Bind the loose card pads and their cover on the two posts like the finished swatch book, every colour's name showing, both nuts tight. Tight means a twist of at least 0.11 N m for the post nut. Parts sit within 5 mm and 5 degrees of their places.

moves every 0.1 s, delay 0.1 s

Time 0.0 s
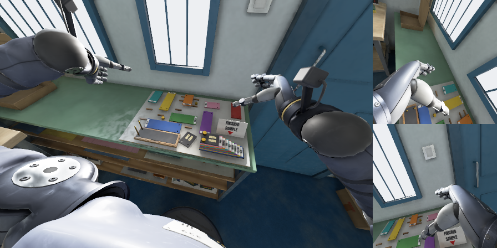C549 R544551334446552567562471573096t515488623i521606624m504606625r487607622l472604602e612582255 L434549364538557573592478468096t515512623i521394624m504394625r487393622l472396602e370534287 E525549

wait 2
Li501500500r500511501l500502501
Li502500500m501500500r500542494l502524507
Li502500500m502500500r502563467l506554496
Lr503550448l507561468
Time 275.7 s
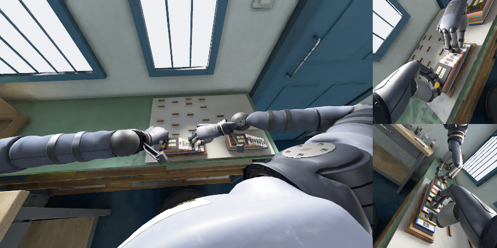C555 R509630318466594499406466495015t515532624i524562625m506562625r490540566l479539559e617562301 L472620312498600499443498418009t516466624i524441626m506443625r490460562l479461556e381559274 E477555

L500500499500537498500
L499500499500531499500r500499497l500500498
L499500500499530499500
Rm500507503e499503501 L499501501499531500500r500499498l500499498e504505505
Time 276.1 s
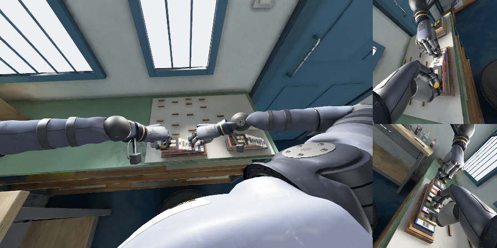C555 R509630318466594499406466495015t515532625i524562625m507562625r490540566l479539559e617562301 L471620312499600500409499459009t515466624i524441625m505442625r490459559l479461554e380545274 E477555

L499500500500532500500e501530501
Rt500500499 L499500500500533499500r500499498e503542501
L499500500499536499500e511538507
L499501500499545500500r499499499l500499499
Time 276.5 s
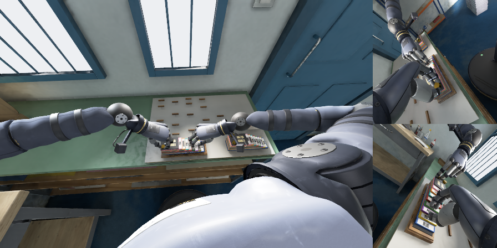C555 R509630318466594499406466495015t515532624i524562625m506562625r490540566l479539559e617561301 L472620312500600499400500506009t515466624i524441625m505443625r490458557l478460552e382553275 E477555

R500504500 L499501500500553500500t501489497i499508498m500505498r499499499
L499501500500556500500t501488496l500499499e537503530
Rm500507503 L499501500500556500500t501486495i498509497m500506497
L499500500500556500500t501487496i498508497r500499500
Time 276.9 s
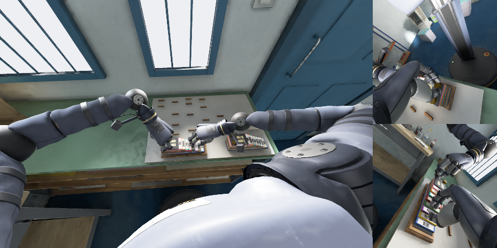C555 R509630318466594499406466495015t515532624i524562625m506562625r490540566l479539559e617562301 L472620312500600500433500574009t514466624i524442626m505442625r490457556l478458551e394561285 E477555

Rt500500501 L499500500499547500500t501489496i498507497m501505498e536495521
L499500500499526501500t501487496i499508497m501505498
Lt501487496i499507497
Rm500506503 Lt501489497i499506498m500504498
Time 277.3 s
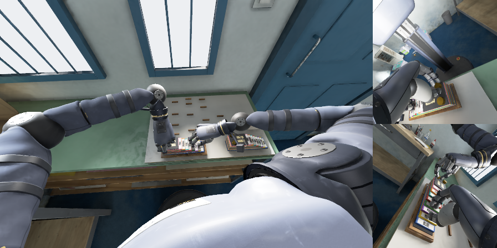C555 R509630318466594499406466495016t515532625i524562625m506563626r490540566l479539559e617562301 L472620312499600499481501598009t514467624i524442625m506443625r490457556l478458551e408559293 E477555

Lt501488496i498506498
L498500500501499500500t501493498i499504499m500503499
L497500500t500499500i500501500m500501500
L497500500501493499500t500501500i500499500m500499500
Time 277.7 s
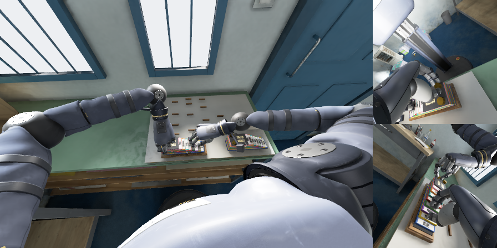C555 R509630318466594499406466495016t515532625i524562625m506562626r490540566l479539559e617562301 L472620312500600499481500598010t514467624i524442625m506442625r490457556l478458551e408559294 E477555

L497501500501478499500t500502500i500497500m500498500
Rm501505502 L497501500501464500500t500503500i500496500m500496500
L498500501500456500500t501505500i500494500m500493500r500501501l500501501e466501479
L498500501500453499500t501503500i500495500m500493500r500500503
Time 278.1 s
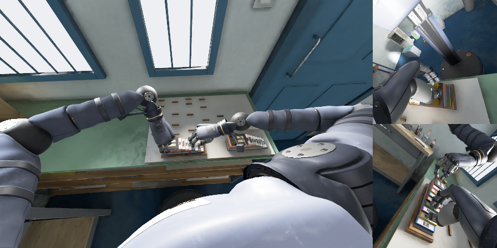C555 R509630318466594499406466495015t515532625i524562625m506562625r490540566l479539559e617562301 L471620312499600501447499585017t514470624i524438625m506438625r490457556l478458551e401561290 E477555

L499500501500452499500t501502500r500501505l501502505
R499504499 L500500500500451499500m500499500r500503505l501501504e467497472
Rt500500499 L500499500500451499500i499499500r500502505
Rm500506503 L499499500501453499500r500501504l501501503e475486477
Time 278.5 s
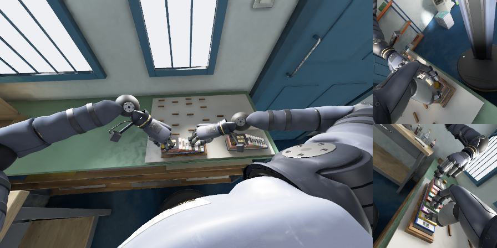C555 R509630318466594499406466495015t515532625i524562625m507562625r490540566l479539559e617562301 L471620312499600500405499530024t515473624i524434625m506433625r490459561l478460555e387560279 E477555

L500499500501458499500
Rm500506503 L500499500500462498500r500500502l501501502
L500500499500463498500r500500502l500500502e490513484
L500500499500462499500e493539481
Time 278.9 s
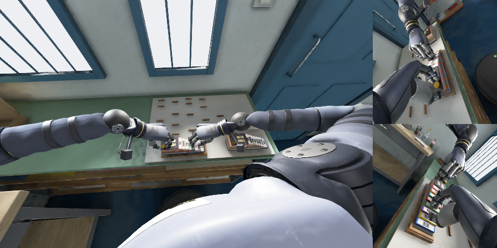C555 R509630318466594499406466496015t515532624i524562625m506562625r490540566l479539559e617562301 L471620312500600500405500469024t515473624i523434625m506434625r490460565l479462558e379555272 E477555

R499505500 L498500500500466499500e499542484
L498499502501480500500
R500504500 L499500502501493500500
hold
